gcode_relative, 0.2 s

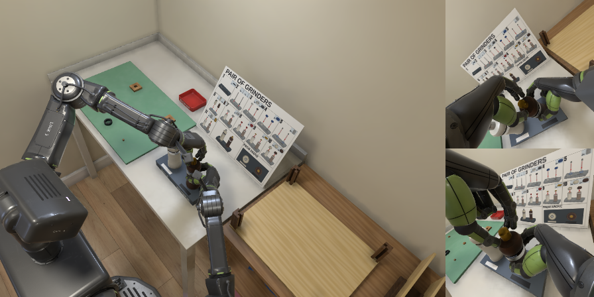R 519 94 109, -12 81 -57, 99 15 0, 41, tips 16 17 124, 24 73 125, 6 74 125, -10 43 56, -22 42 51. L 518 101 183, 0 1 -100, -100 1 0, 29, tips 15 -25 125, 24 -69 126, 6 -69 125, -10 -41 65, -22 -40 58. Base. Camera 82 -447 1113, 46 44 -78, 75 -65 7

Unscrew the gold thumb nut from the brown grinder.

T1 G91 G1 X0.0 Y0.0 Z0.0 A0.0 B0.0 C0.0 S26.6
T2 G91 G1 X0.4 Y0.0 Z0.0 A-0.1 B-0.2 C-20.3 S28.9
T2 M100 (little) -0.2 0.1 1.5
